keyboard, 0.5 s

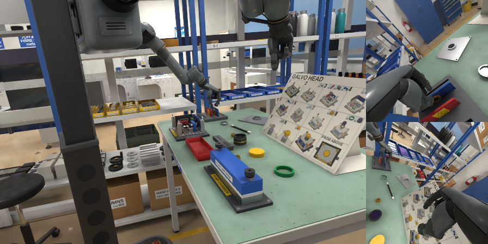R 321 56 808, -1 100 -1, 59 1 81, 23, tips 17 19 124, 26 73 125, 6 44 75, -13 40 67. L 164 293 1363, -1 100 0, -97 -1 -24, 13, tips 16 -32 123, 25 -62 125, 6 -61 125, -13 -40 67. Base. Camera 377, -2 28 96, 100 8 0

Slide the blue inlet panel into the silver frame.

R> x1 L> f15 w1
